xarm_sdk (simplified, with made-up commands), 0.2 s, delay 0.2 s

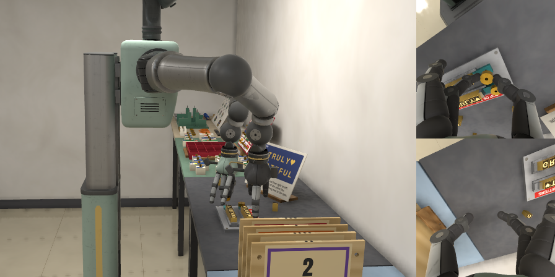R 362 -298 130, 2 6 -100, 26 96 6, 45, tips 0 -32 145, 23 103 129, 0 30 147, -23 101 131. L 325 35 65, -4 -4 -100, 53 85 -5, 19, tips 0 21 144, 23 -77 145, 0 -15 147, -23 -87 141. Base. Camera 52 -1687 611, 11 98 -19, 99 -11 2
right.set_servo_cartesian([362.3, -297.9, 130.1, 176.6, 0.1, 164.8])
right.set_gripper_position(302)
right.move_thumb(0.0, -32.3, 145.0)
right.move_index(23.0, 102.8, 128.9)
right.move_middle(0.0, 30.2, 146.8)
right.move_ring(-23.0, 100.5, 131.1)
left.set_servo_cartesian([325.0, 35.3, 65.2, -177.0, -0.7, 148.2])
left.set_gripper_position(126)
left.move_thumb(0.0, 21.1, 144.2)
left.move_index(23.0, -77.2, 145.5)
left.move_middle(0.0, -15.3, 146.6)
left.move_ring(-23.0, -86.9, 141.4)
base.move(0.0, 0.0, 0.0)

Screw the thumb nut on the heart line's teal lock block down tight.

right.set_servo_cartesian([363.1, -300.1, 130.1, 177.0, 0.2, 164.8])
right.set_gripper_position(303)
right.move_thumb(0.0, -32.5, 145.0)
right.move_index(23.0, 103.6, 129.1)
right.move_middle(0.0, 30.3, 146.7)
right.move_ring(-23.0, 103.8, 127.8)
left.set_servo_cartesian([326.2, 32.0, 65.0, -176.9, -0.1, 148.7])
left.set_gripper_position(24)
left.move_thumb(0.0, 9.6, 139.9)
left.move_index(23.0, -77.1, 145.5)
left.move_middle(0.0, 1.5, 139.6)
left.move_ring(-23.0, -89.0, 140.0)
base.move(0.1, 0.0, 0.0)
